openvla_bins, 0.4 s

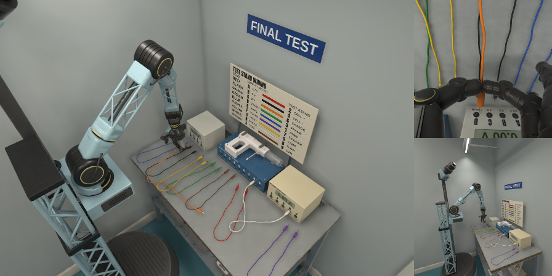R -171 57 1708, 4 72 69, -61 -53 59, 0, tips 0 -13 158, 30 95 176, 0 7 160, -30 95 176. Camera 1326, -4 -72 -69

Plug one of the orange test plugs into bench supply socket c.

146 136 176 129 127 128 0 128 128 128 128 128 128 128 128 128 128 128 128
